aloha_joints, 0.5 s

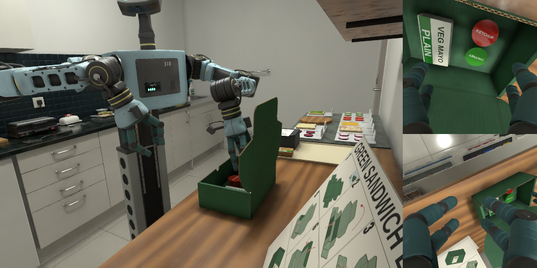R joints 49 85 -49 130 98 -71 -46, 390 -232 1052, 14 39 -91, 0 92 39, 32, tips 19 -24 131, 19 24 131, -19 24 131, -19 -24 131. L joints 72 14 -81 86 57 -94 9, 515 19 971, 24 11 -97, -50 86 -2, 112, tips 19 64 131, 19 -63 131, -19 -63 131, -19 63 131. Torso joints 770. Base. Camera 969 -563 1247, -72 65 -25, 68 73 -6
[1.250, 0.236, -1.407, 1.492, 0.987, -1.648, 0.163, 1.00, 0.019, 0.064, 0.131, 0.019, -0.063, 0.131, -0.019, -0.063, 0.131, -0.019, 0.063, 0.131, 0.864, 1.479, -0.857, 2.274, 1.716, -1.232, -0.795, 0.29, 0.019, -0.024, 0.131, 0.019, 0.024, 0.131, -0.019, 0.024, 0.131, -0.019, -0.024, 0.131, 0.770, 0.000, 0.000, 0.000]

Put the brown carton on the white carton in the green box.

[1.119, 0.725, -1.281, 1.886, 1.070, -1.759, 0.667, 1.00, 0.019, 0.065, 0.131, 0.019, -0.066, 0.131, -0.019, -0.066, 0.131, -0.019, 0.066, 0.131, 0.863, 1.481, -0.857, 2.272, 1.716, -1.232, -0.798, 0.29, 0.019, -0.024, 0.131, 0.019, 0.024, 0.132, -0.019, 0.024, 0.131, -0.019, -0.024, 0.131, 0.770, 0.000, 0.000, 0.000]
